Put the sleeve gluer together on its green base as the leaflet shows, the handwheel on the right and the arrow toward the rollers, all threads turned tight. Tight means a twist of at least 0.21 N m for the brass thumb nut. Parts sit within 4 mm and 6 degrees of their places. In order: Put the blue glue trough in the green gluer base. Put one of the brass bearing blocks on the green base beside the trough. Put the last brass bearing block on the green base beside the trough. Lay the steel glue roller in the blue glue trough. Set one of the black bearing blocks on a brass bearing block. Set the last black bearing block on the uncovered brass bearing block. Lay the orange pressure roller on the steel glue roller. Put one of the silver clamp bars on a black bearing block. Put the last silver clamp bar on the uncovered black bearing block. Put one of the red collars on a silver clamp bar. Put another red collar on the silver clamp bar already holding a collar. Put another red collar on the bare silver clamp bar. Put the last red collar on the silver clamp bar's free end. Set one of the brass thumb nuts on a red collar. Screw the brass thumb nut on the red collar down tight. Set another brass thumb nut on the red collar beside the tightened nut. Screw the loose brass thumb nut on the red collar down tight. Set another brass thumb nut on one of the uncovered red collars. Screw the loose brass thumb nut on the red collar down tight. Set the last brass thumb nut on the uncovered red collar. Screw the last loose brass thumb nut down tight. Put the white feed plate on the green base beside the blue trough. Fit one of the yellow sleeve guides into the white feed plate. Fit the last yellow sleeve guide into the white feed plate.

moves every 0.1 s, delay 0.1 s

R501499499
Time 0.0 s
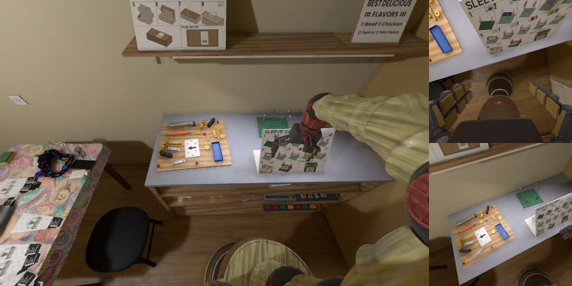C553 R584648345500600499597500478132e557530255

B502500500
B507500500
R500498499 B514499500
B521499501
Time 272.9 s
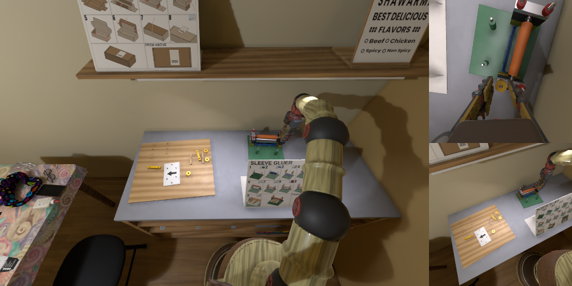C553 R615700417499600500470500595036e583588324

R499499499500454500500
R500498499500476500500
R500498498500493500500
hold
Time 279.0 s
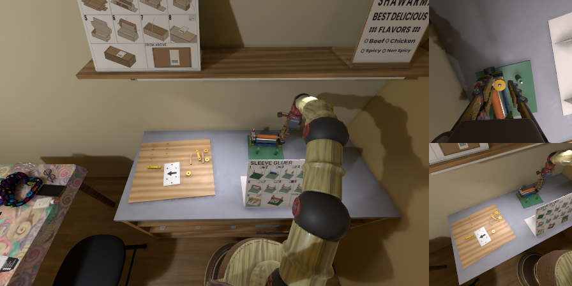C553 R615700417500600499483499401036e583589325

R500498499500442499500
R499498499500442500500
R500498498500442500500
R500498499500442500500
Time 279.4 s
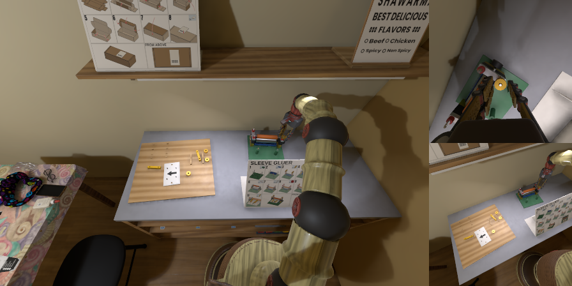C553 R615700417500600499560500420036e583589325

R500498499500443500500
R500498499500443500500
R500498498500442500500
R500498498500442499500
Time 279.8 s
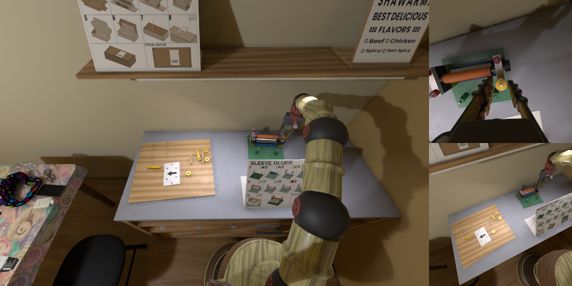C553 R615700417500600499599500489036e583589325

R500498498500454499500
R500498499500476500500
hold
R500499499
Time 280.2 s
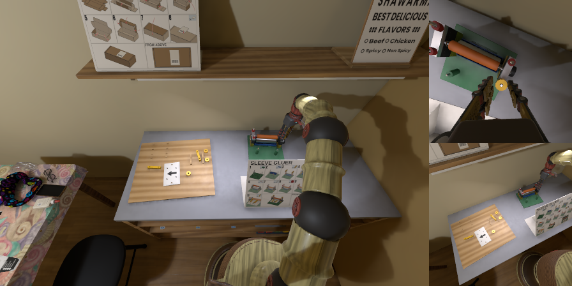C553 R615700417500600499592501540036e583589325

R500499499501500500464
R499498498
hold
hold
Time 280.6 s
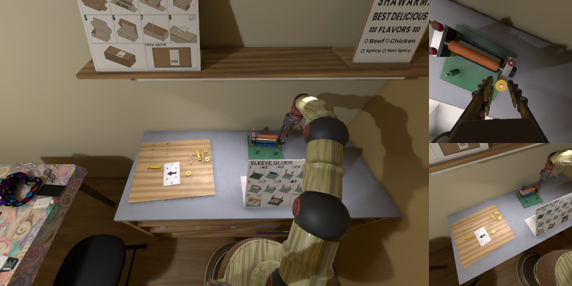C553 R615700417500600500592500540035e583588324

hold
hold
hold
hold
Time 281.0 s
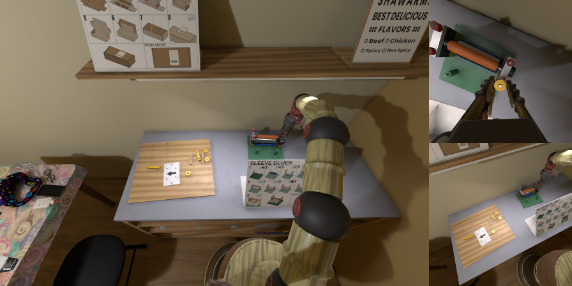C553 R615700417500600500592500540027e582588324

R498499497499511500500
R498499497499531501500
R497499497500546501500
R497499497500552501500
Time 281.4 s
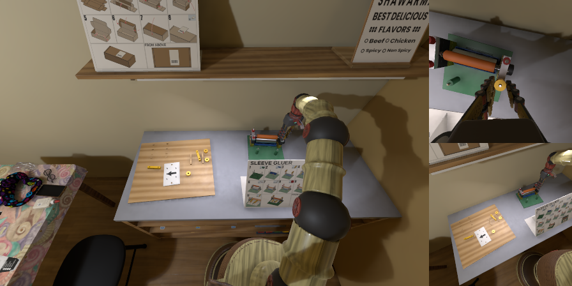C553 R616700417500600500599500514027e582588324

R497499498500553501500
R497499498500553501500
R498499498500553502500
R498499498500553502500
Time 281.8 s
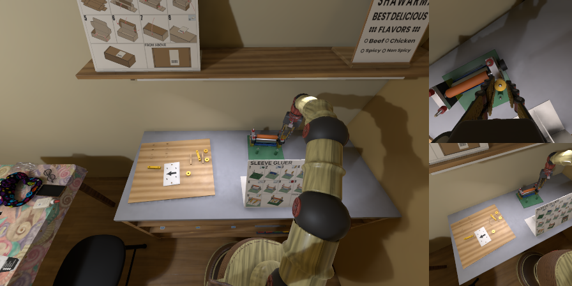C553 R616700417501600500583499445027e582588324

R498499498500553501500
R498499498500553501500
R498499498500549501500
R498499498501540501500
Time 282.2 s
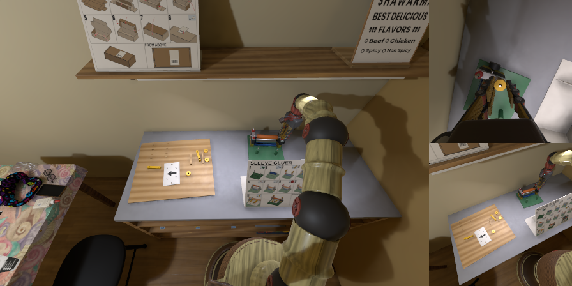C553 R616700417500600499525499403027e582589325

R498499498501533501500
R498499498500531501500
R499498498500525501500
R499499498500514500500
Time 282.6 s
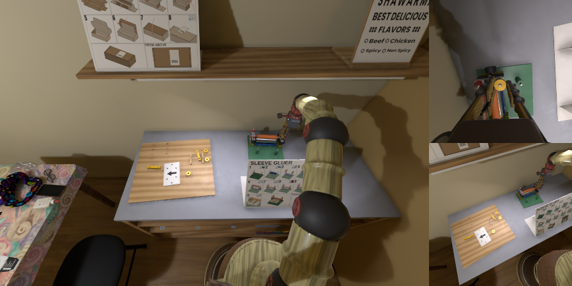C553 R615700417500600500479500402027e583589324

hold
hold
R500498497500508500500
R500498497500516500500
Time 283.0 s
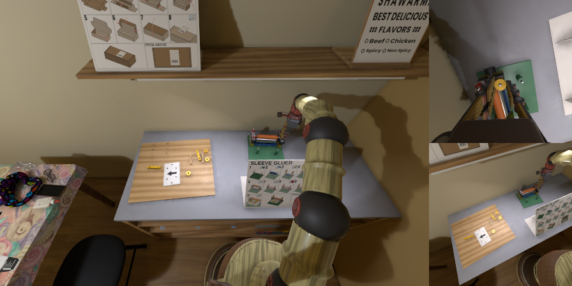C553 R615700417500600500472500404027e583588324

R500498497500520501500
R500499497500520501500
R500499497499514500500
hold
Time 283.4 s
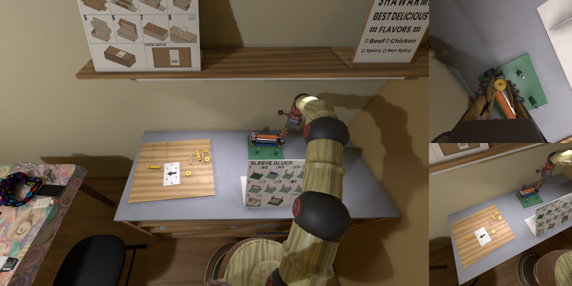C553 R615700417500600500449500414027e583588324

hold
hold
R500499496500508500500
R500499496500514500500
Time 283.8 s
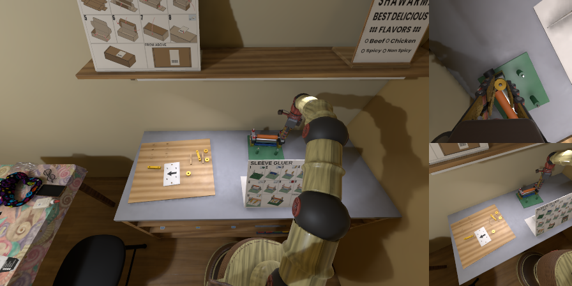C553 R615700417500600500447500415027e582589324

R500499496500512501500
hold
R500499496499503500500
hold
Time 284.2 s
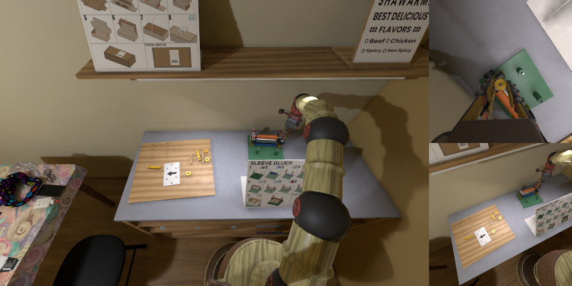C553 R615700417500600501438500421027e583588324

hold
R500499496500508500500
R500499496500513500500
R500499496499511500500
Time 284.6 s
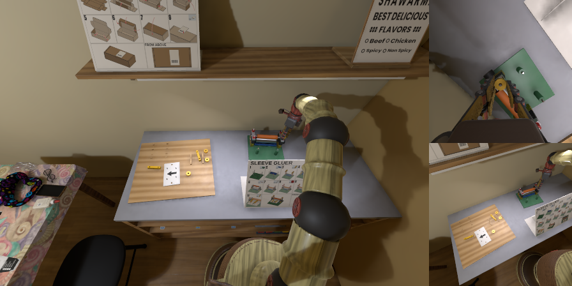C553 R615700417500600501434500425027e582588324

hold
hold
R500499496500502501511
hold
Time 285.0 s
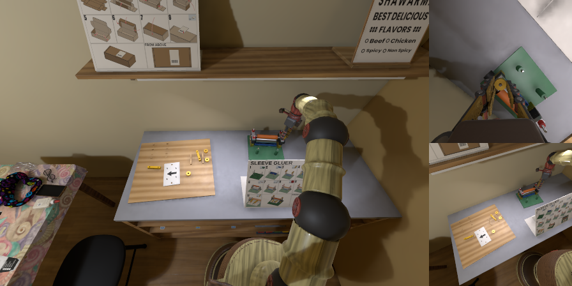C553 R615700417500600500430500429027e582588324

hold
hold
hold
hold
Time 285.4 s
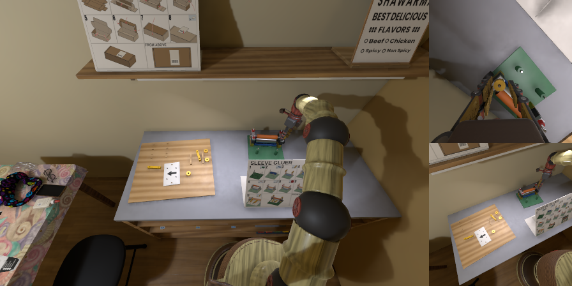C553 R615700417499600500429500430039e583588325

hold
hold
hold
R500487498
R499477497
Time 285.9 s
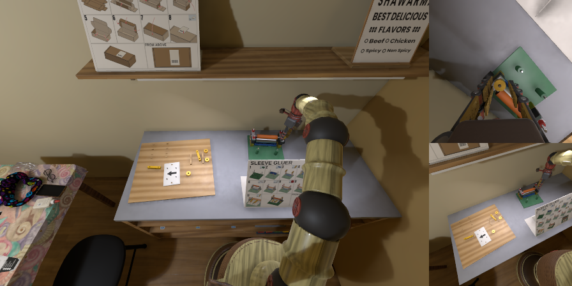C553 R615700417499600500429500430039e583589325

R494471496500498500500
R487475492500496500508
R477484490500493500500
R467492488500491500500
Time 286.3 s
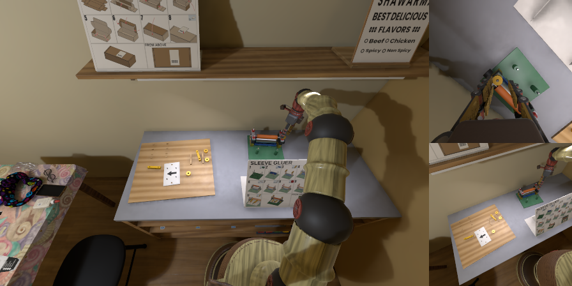C553 R613691416499600500431500428039e581583322

R456499485499487500500
R450499483500485500500
R445499480500484500500
R445497479500484500500
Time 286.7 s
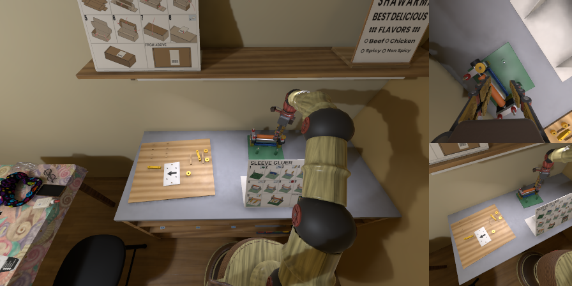C553 R597690411500600500444500417047e573574317

R445498480500484500500
R446499481500484501500
R446499481499484501500
R447498480499484501500
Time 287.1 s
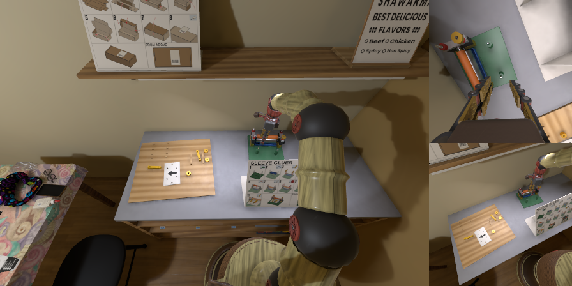C553 R575690403500600501464501407047e562566312

R447499480500484501500
R446499480500484501500
R446501480500484500500
R446503481500484500500
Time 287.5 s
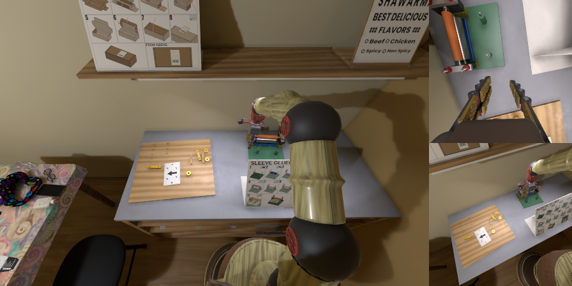C553 R553690396500600500486500401047e552561307

R447505481500484501500
R447507481499484501500
R448509481499484501500
R448510481500484501500
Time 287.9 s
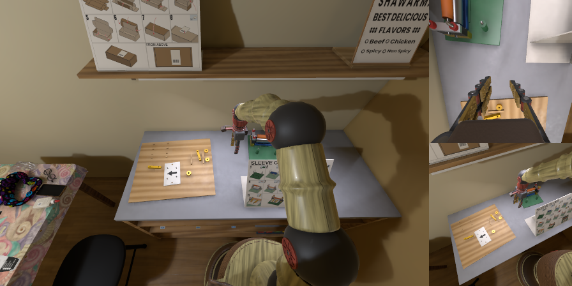C553 R531693389500600500509500400047e542559304

R448512480500484501500
R448514481500484500500
R448515481500484500500
R448515482500484501500
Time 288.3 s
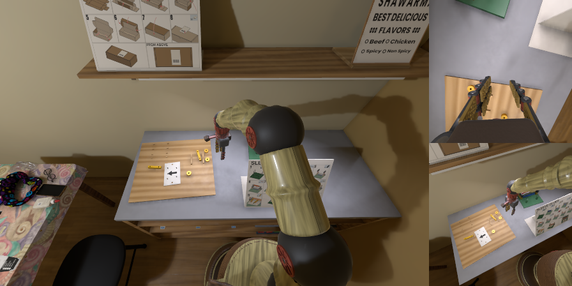C553 R509698382501600500531500405047e531561303

R449514482500484501500
R450514481500484501500
R451514481500485501500
R453512483500486501500
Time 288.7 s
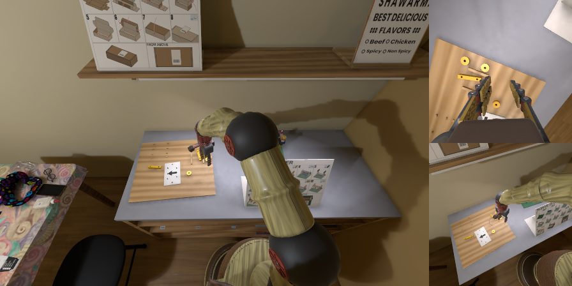C553 R488705374501600500552499415047e520564302

R459511485500487501500
R465509487500489501500
R472507489500491501500
R478505491501493501500
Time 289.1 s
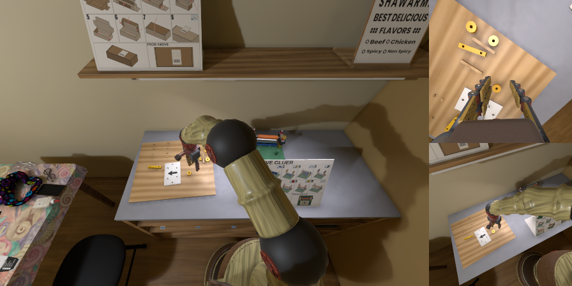C553 R471710369501600500567499426047e511569301

R484503494501495501500
R490502495500497500500
R495500497500498500500
hold
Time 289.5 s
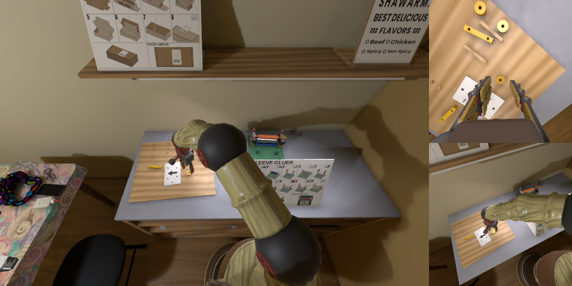C553 R464713366500600500573500431047e507571301

R501498499500500501500
hold
hold
hold
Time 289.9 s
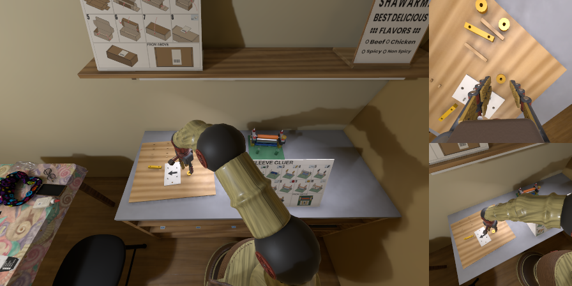C553 R463713366500600500573500432047e507571301

hold
hold
R502507498
R503517498
R502524498
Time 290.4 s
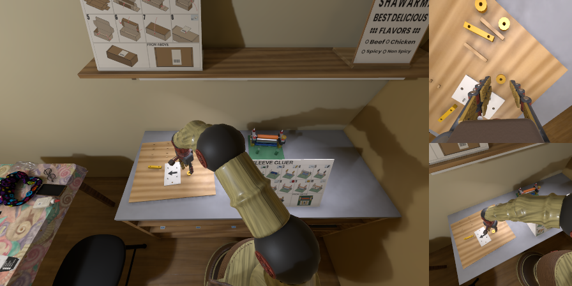C553 R463715366500600500573500432047e506571301

R501522499
R501517498
R501511499
R501504499
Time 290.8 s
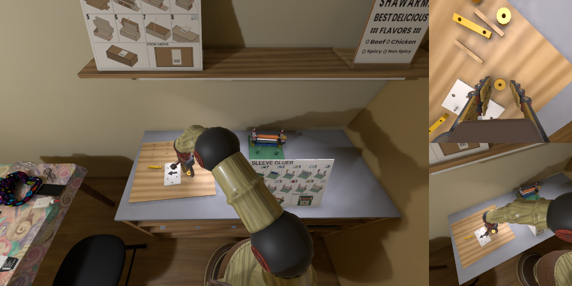C553 R464724366500600500573500432047e505577304

hold
hold
R500498499500500500460
R500498499500500500460
